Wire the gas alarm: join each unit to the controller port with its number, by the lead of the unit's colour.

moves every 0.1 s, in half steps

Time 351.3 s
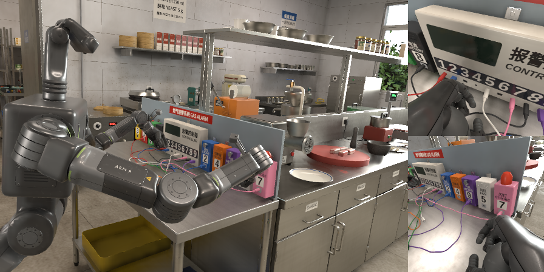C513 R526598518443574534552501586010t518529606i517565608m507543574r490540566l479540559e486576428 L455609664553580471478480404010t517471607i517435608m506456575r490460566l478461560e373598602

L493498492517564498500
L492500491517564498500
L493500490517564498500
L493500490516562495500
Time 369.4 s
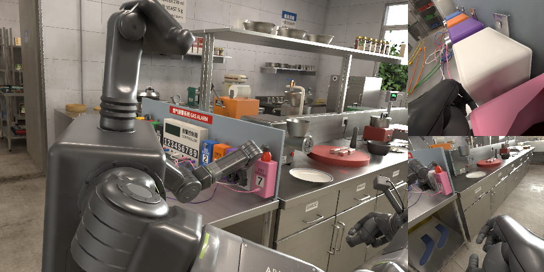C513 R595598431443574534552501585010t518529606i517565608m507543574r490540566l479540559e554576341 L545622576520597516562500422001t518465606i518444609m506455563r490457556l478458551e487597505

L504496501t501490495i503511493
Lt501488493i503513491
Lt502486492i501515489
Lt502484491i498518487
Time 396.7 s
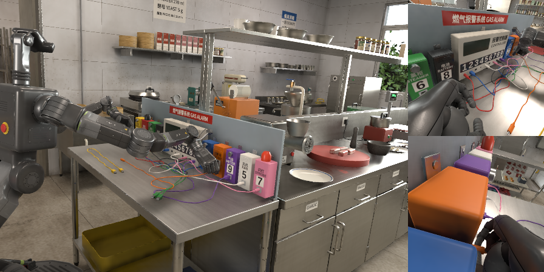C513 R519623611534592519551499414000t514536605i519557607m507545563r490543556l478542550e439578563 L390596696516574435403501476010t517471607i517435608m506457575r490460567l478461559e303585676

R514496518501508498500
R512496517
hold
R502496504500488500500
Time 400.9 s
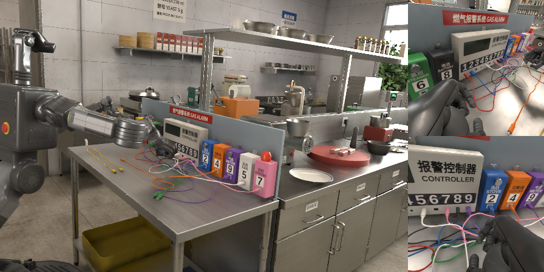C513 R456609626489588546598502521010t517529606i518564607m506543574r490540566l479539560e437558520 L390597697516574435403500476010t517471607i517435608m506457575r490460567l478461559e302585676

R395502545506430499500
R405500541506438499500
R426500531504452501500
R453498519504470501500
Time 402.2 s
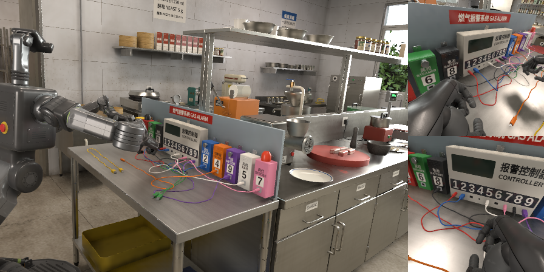C513 R431611639468586539577500563010t517529606i518564607m506543574r490540566l479539560e432562529 L384597700517575436403500475010t517471607i517435608m506457575r490460567l478461559e292586680

B497555520
B497551518
B497539515
B498522509
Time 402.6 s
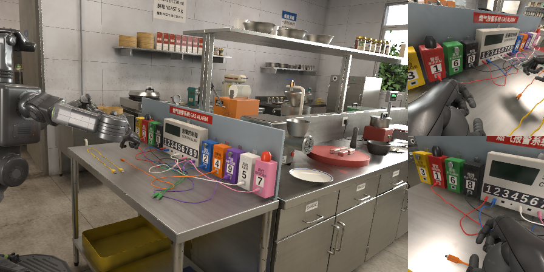C513 R403609658467587536573500568010t517529606i518564607m506543574r490540566l479539560e415561544 L353597716522574436405501469010t517471607i517435608m506457575r490460567l478461559e269586688

hold
hold
hold
hold
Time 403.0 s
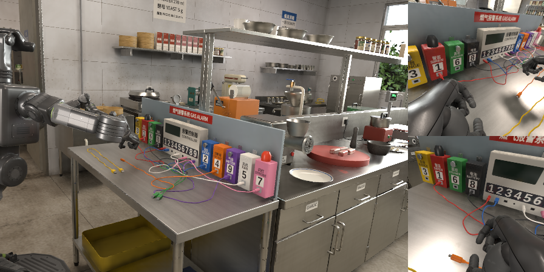C513 R403610658466586537573500568010t517529606i518564607m506543574r490540566l479539560e414561545 L353597716521575437405500468010t517471607i517435608m506457575r490460567l478461559e267585688

hold
hold
hold
hold
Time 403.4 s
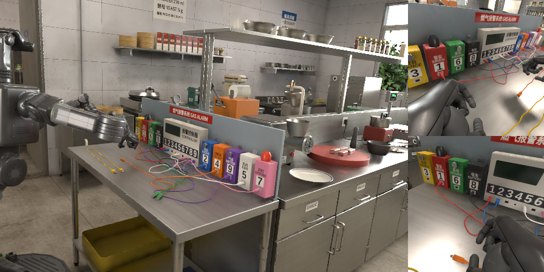C513 R402610658466587537573500568010t517529606i518564607m506543574r490540566l479539560e414561546 L352597716522574437405501468010t517471607i517435608m506457575r490460567l478461559e266586688

hold
hold
hold
R488518509i500501500
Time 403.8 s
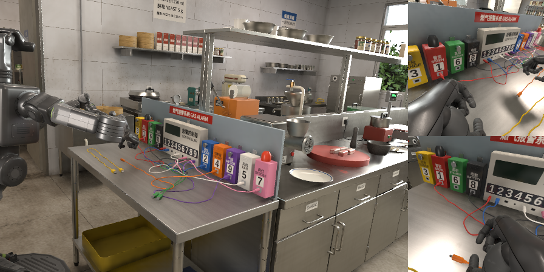C513 R403610658466587537573500568010t517529606i518564607m506543574r490540566l479539560e414561546 L352597716522574437405500468010t517471607i517435608m506457575r490460567l478461559e267585688

R481540518
R474566528
R471574531
R472574526
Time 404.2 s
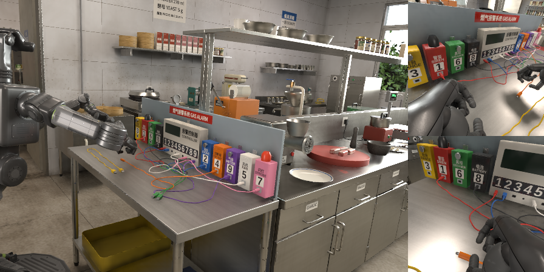C513 R399621663466586536573500569010t517529606i518565608m506543574r490540566l479539560e413572551 L352597716522574437405500468010t517471607i517435608m506457575r490460567l478461559e267585688

R479562517
R488548509
R494536505
R496520502
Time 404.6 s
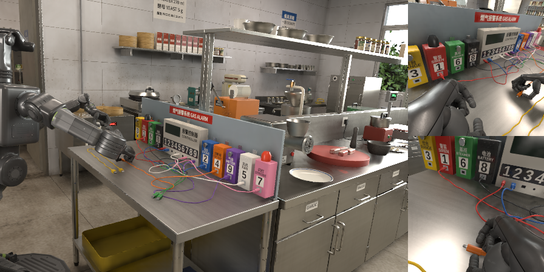C513 R396630665466587537573500568010t517529606i518565608m506543574r490540566l479539560e411580554 L352597716522574437405500468010t517471607i517435608m506457575r490460567l478461559e267586688

hold
hold
Rt500499501
R498502499t500502501i500498501
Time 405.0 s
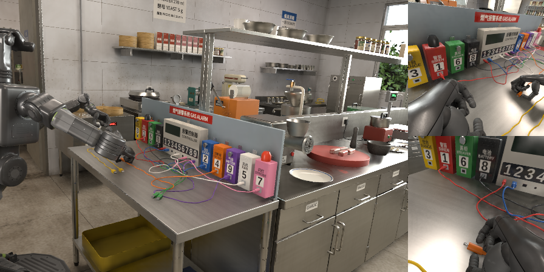C513 R396632666466586537573500569010t518529606i518565607m506543574r490540566l479539560e411580554 L352597716522574437405500468010t517471607i517435608m506457575r490460567l478461559e267585688

Rt500504501i500495501
Ri500495500
R498504499i500495500
Rt499502500i500495500
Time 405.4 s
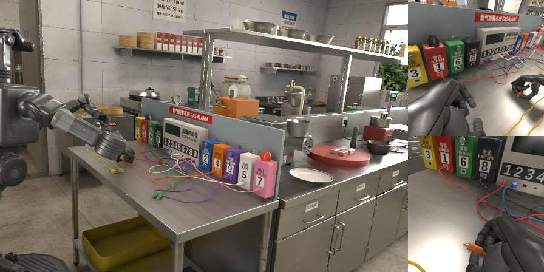C513 R396632666466586537573500569004t518533606i518561608m506543574r490540566l479539560e411580554 L352597716522574437405500468010t517471607i517435608m506457575r490460567l478461559e267585688

Ri500495500
Rt499498500i500499500
R500506497t500507496i501493496m500500499r500500498l500500499
R500502497t501514493i503486492m500500497r500500497l500500497
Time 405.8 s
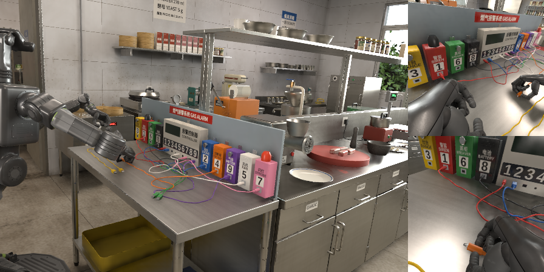C513 R396632666466586537573499568003t518533606i518558608m506543574r490540566l479539560e411580554 L352597716522574437405500468010t517471607i517435608m506457575r490460567l478461559e267585688

R498480496t502519490i504482489m500500497r500500497
R500454497498504499500m500500497r500500497l501500497
R510428500500514497500i503484491m500500497r500500497
R519424502498526496500t501512494i502488494m500500497r500500497l501501498
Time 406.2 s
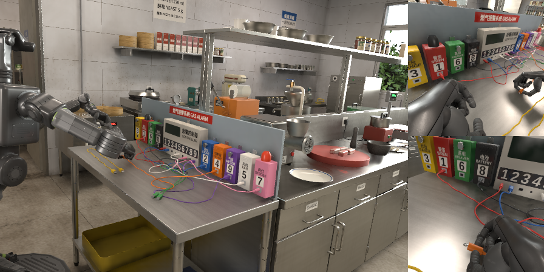C513 R397626666468587537575500566000t518535606i519556607m506543569r490540562l479540556e412578554 L352597716522574437405500468010t517471607i517435608m506457575r490460567l478461559e267585688

R532438502498540493500t500508497i501492496m500500497r500500497l500500498
R540460503496552492500t501509495i500491494m500500497l500500498e500518533
R548480504496560489500t502511494i500489493m500500497r500501497l500500498
R549490505496560489500t502513492i502488492m500500497l500501498
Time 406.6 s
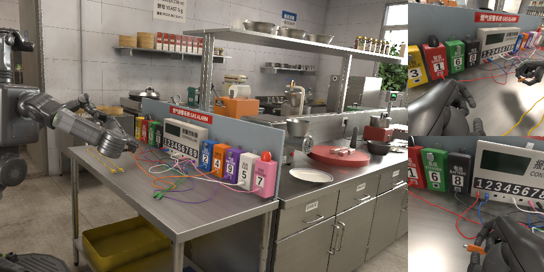C513 R405617666484589543592497540000t517535606i521556607m506543565r490540558l479540553e412580559 L352597716522574437405500468010t517471607i517435608m506457575r490460567l478461559e267585688

R546496505496560489500t503515491i501486491m500501498
R546498505496560489500t503517490i499485490r499501499l500501499
R546500505496560489500t504519489i501483489m500501499l500501499
R548500507496560489500m500501499r500501499
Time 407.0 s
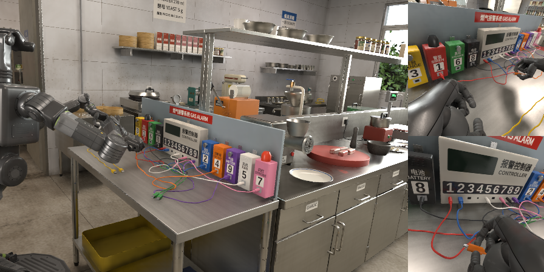C513 R414617667504590543599492507000t517535606i520556607m506544563r490541557l478541552e409589571 L352597716522574437405500468010t517471607i517435608m506457575r490460567l478461559e267585688

R548498507496560489500r500502499e480524578
R547498508496560489500e481518581
R550498508496560489500t504517490i503485490e479512583
R547498508495558491500t503514492i502487492e476510580
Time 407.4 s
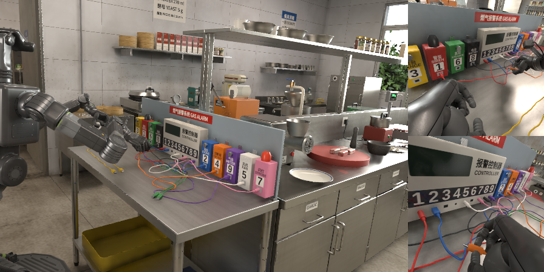C513 R425617668525590535594485469000t517535606i519556607m506545563r490543556l478542551e405593586 L352597716522574437405500468010t517471607i517435608m506457575r490460567l478461559e267586688

R536498505496546492500t503510495i502491495m500500499r500501499l500500499
R520496507496530495500t502508496i501493496r500500499e490490545
R509498512500518497500e520446533
R512496504498518496500i500492496m500500501e540406530
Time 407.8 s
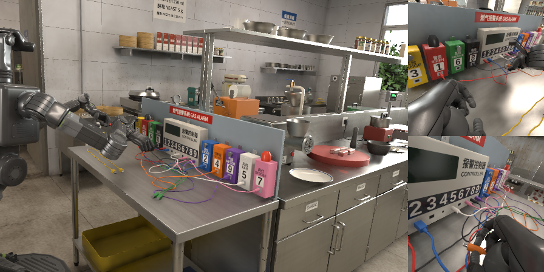C513 R431617670537590524581481445001t518535606i519557607m506545562r490543555l478542550e404590596 L352597716522574437405500468010t517471607i517435608m506457575r490460567l478461559e266586688

R521498496498522496500t502510495i501491495l500500501e536410528
R523498493498524496500t502512493i502489494r500500501e516440528
R518500499500524497500t502513493i502488493e503458535
R516496502498522496500t501508496i501492496m500500499l501500500e498462536
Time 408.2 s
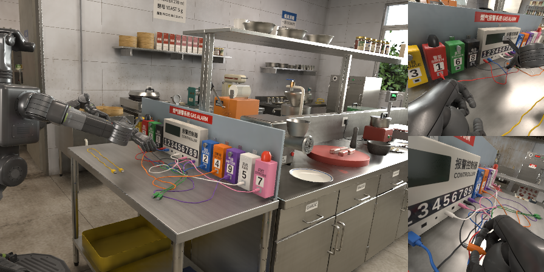C513 R436618670543588517571478433001t518535606i521556608m506545563r490543556l478542551e408577601 L352597716522574437405500468010t517471607i517435608m506457575r490460567l478461559e266586688

R509496502498514499500e498474526
Rt502508496i498492495
Ri501492496
R498496499
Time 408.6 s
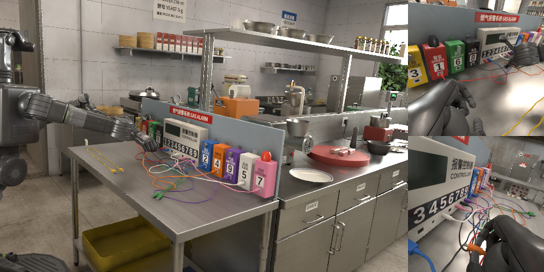C513 R438618670545588514567477429001t519535606i519556608m506545562r490543556l478542551e408573604 L352597716522574437405500468010t517471607i517435608m506457575r490460567l478461559e266586688

hold
B506501495
B517502485
B530503474
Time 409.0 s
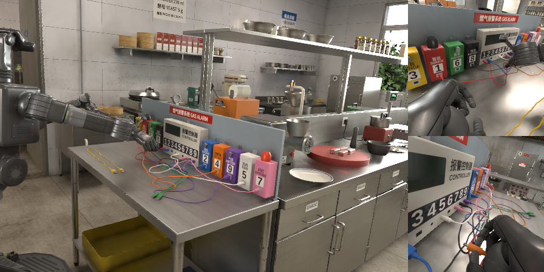C513 R439617669545588513566477428001t519535606i518557608m506545562r490543556l478542551e409573605 L355596717521575437405501470010t517471607i517435608m506457575r490460567l478461559e269586691

B536503470
B532503473
B518501485
hold
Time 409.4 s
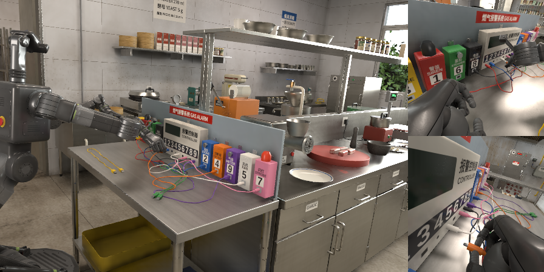C513 R451619671545589509561477424001t519535606i518557608m506545562r490543556l478542551e415573607 L370598725515574434403500477010t517471607i517435608m506457575r490460567l478461559e281586703

hold
R495492491501500498500
hold
hold
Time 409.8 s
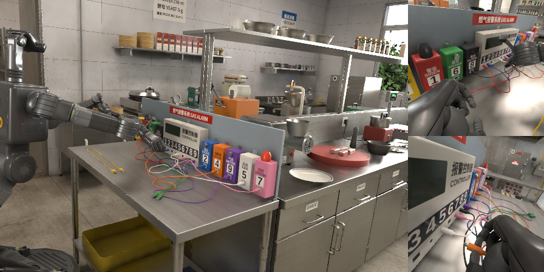C513 R450617668546588510560477424001t519535606i518557608m506545562r490543556l478542551e415573606 L368596722516575435403501477010t517471607i517435608m506457575r490460567l478461559e281586702

hold
hold
hold
hold
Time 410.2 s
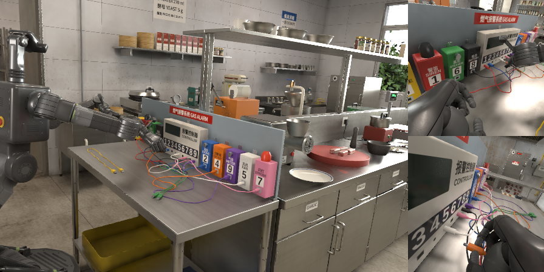C513 R450618670546588510561477424001t519535606i518557608m506545562r490543556l478542551e415573607 L369597723516574435403500477010t517471607i517435608m506457575r490460567l478461559e281586703

hold
R497498500
R502500504
R516508515498500503500
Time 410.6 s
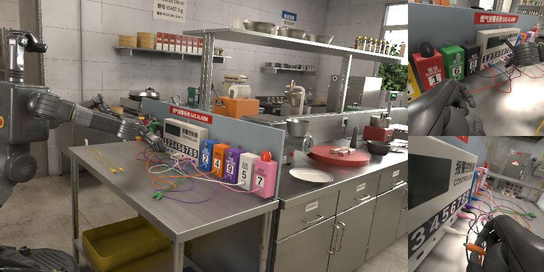C513 R450618670546588510561477424001t519535606i518557608m506545562r490543556l478542551e415573607 L369597723516574435403500477010t517471607i517435608m506457575r490460567l478461559e281586703

R532516527495498506500
R542520537495498506500
R542516537496498505500t501510495i502491494m500500501
R534508531t501512494i502489493
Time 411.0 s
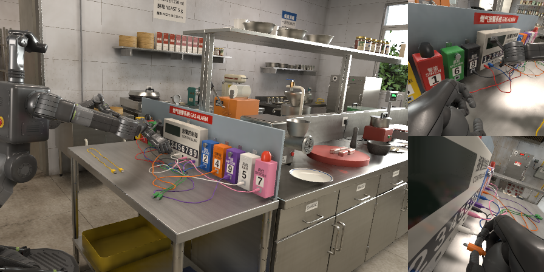C513 R457622676542590507562477425001t519535606i519557608m506545562r490543556l478542551e412574614 L369597723516574435403500477010t517471607i517435608m506457575r490460567l478461559e281586703

R524502521t501514493i503487492
R513498510t502515492
Rt501510495i502491495m500500499r499500499
R497496500t501508496i502492496
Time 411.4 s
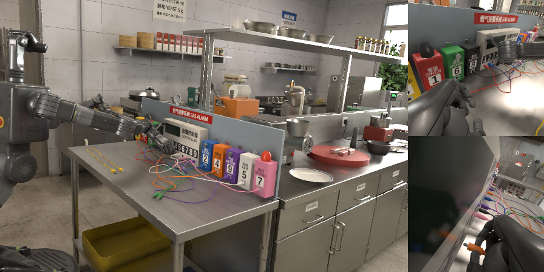C513 R461622678542590507562477425001t518535606i519556607m506545562r490543556l478542551e410573617 L369597723516574435403500477010t517471607i517435608m506457575r490460567l478461559e281586703

hold
Rm500500501
hold
hold
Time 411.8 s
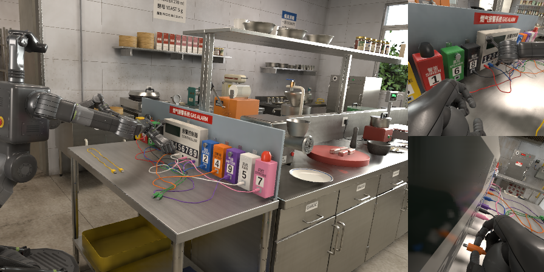C513 R461622679542590508562477425001t518535606i520557608m506545563r489543555l478542551e410573617 L369597723516574435403500477010t517471607i517435608m506457575r490460567l478461559e281586703

R497496498
hold
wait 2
R497498500504504495500
R499498502509508492500
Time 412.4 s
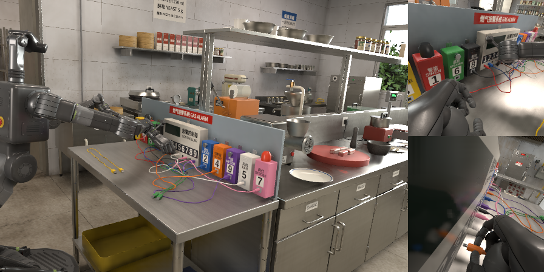C513 R461622678542590508562477425001t518535606i520557608m506545563r489543555l478542551e410573617 L369597723516574435403500477010t517471607i517435608m506457575r490460567l478461559e281586703

R502498504
R505496504504504495500
R505496504
R505496504
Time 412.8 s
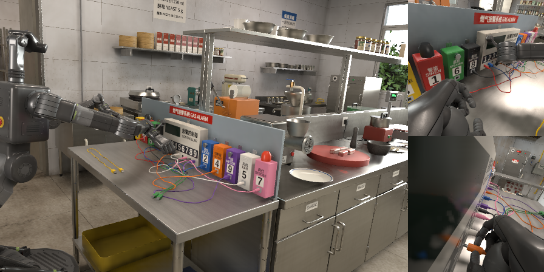C513 R462622679546588509558478422001t518535606i520557608m506545563r489543555l478542551e409574619 L369597723516574435403500477010t517471607i517435608m506457575r490460567l478461559e281586703

hold
Rt503510495i501490494
Rt503512494i501488493
Rt504514492i502486491
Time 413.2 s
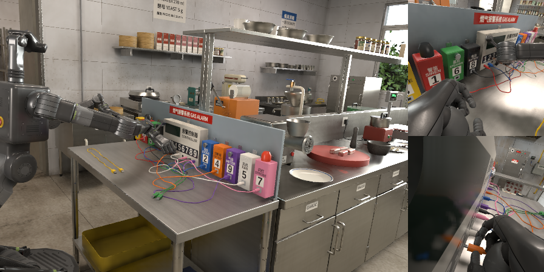C513 R462622679546588509558478422001t517535606i521557608m506545563r489543555l478542551e409574619 L369597723516574435403500477010t517471607i517435608m506457575r490460567l478461559e281586703

Rt504516491i501485490
Rt504518490i502484489
Rt504519489i504483489
R502494501499502502500t505523485i505479485
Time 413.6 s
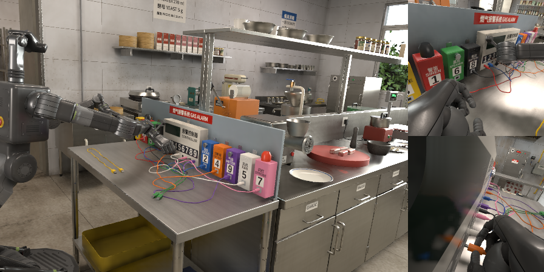C513 R462622679546588509558478422001t517535606i519556607m506545563r489543555l478542551e409574619 L369597723516574435403500477010t517471607i517435608m506457575r490460567l478461559e281586703

R500494503498506503500t505524484i505479484
R500494503496506505500t505525483i505478483
R500494503499504502500
R505494504500504500500
